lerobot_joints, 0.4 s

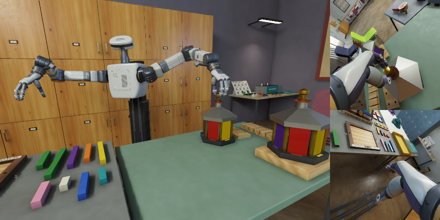R joints 94 57 -80 104 69 -77 47, 600 -271 283, 0 0 -100, 100 0 0, 96, tips 15 -12 123, 21 106 124, 4 106 125, -13 107 122, -28 104 102. L joints 47 131 -69 97 109 -39 10, 258 729 264, -1 0 -100, -77 -64 1, 37, tips 15 -21 124, 24 -72 125, 6 -73 126, -10 -40 66, -22 -39 60. Torso joints 649. Base. Camera 1164 759 368, -91 -35 -21, -35 94 -4
{"right_j1.pos": 94.3, "right_j2.pos": 57.3, "right_j3.pos": -80.4, "right_j4.pos": 103.6, "right_j5.pos": 68.5, "right_j6.pos": -76.7, "right_j7.pos": 47.4, "right_grip.pos": 100, "right_thumb_x.pos": 15.0, "right_thumb_y.pos": -12.0, "right_thumb_z.pos": 123.1, "right_index_x.pos": 21.1, "right_index_y.pos": 105.6, "right_index_z.pos": 124.2, "right_middle_x.pos": 4.0, "right_middle_y.pos": 106.3, "right_middle_z.pos": 125.3, "right_ring_x.pos": -12.5, "right_ring_y.pos": 106.7, "right_ring_z.pos": 121.6, "right_little_x.pos": -28.1, "right_little_y.pos": 104.4, "right_little_z.pos": 102.2, "left_j1.pos": 47.5, "left_j2.pos": 131.5, "left_j3.pos": -69.2, "left_j4.pos": 97.1, "left_j5.pos": 108.9, "left_j6.pos": -38.5, "left_j7.pos": 10.5, "left_grip.pos": 38, "left_thumb_x.pos": 14.9, "left_thumb_y.pos": -21.0, "left_thumb_z.pos": 124.4, "left_index_x.pos": 23.5, "left_index_y.pos": -72.2, "left_index_z.pos": 125.2, "left_middle_x.pos": 6.4, "left_middle_y.pos": -73.0, "left_middle_z.pos": 125.6, "left_ring_x.pos": -10.1, "left_ring_y.pos": -40.4, "left_ring_z.pos": 66.0, "left_little_x.pos": -21.7, "left_little_y.pos": -39.2, "left_little_z.pos": 59.7, "t1.pos": 648.7, "forward.pos": 0.0, "left.pos": 0.0, "turn_left.pos": 0.0}

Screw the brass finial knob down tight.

{"right_j1.pos": 94.3, "right_j2.pos": 57.3, "right_j3.pos": -80.4, "right_j4.pos": 103.6, "right_j5.pos": 68.5, "right_j6.pos": -76.7, "right_j7.pos": 47.4, "right_grip.pos": 100, "right_thumb_x.pos": 14.9, "right_thumb_y.pos": -12.0, "right_thumb_z.pos": 123.1, "right_index_x.pos": 21.1, "right_index_y.pos": 105.6, "right_index_z.pos": 124.3, "right_middle_x.pos": 3.9, "right_middle_y.pos": 106.3, "right_middle_z.pos": 125.3, "right_ring_x.pos": -12.6, "right_ring_y.pos": 106.7, "right_ring_z.pos": 121.6, "right_little_x.pos": -28.1, "right_little_y.pos": 104.3, "right_little_z.pos": 102.2, "left_j1.pos": 20.0, "left_j2.pos": 137.6, "left_j3.pos": -60.1, "left_j4.pos": 103.6, "left_j5.pos": 90.9, "left_j6.pos": -37.8, "left_j7.pos": 74.0, "left_grip.pos": 38, "left_thumb_x.pos": 14.8, "left_thumb_y.pos": -20.9, "left_thumb_z.pos": 124.4, "left_index_x.pos": 23.3, "left_index_y.pos": -72.9, "left_index_z.pos": 125.8, "left_middle_x.pos": 6.3, "left_middle_y.pos": -72.9, "left_middle_z.pos": 125.7, "left_ring_x.pos": -10.1, "left_ring_y.pos": -40.6, "left_ring_z.pos": 65.7, "left_little_x.pos": -21.5, "left_little_y.pos": -39.2, "left_little_z.pos": 59.7, "t1.pos": 649.0, "forward.pos": -0.1, "left.pos": 0.1, "turn_left.pos": 0.0}
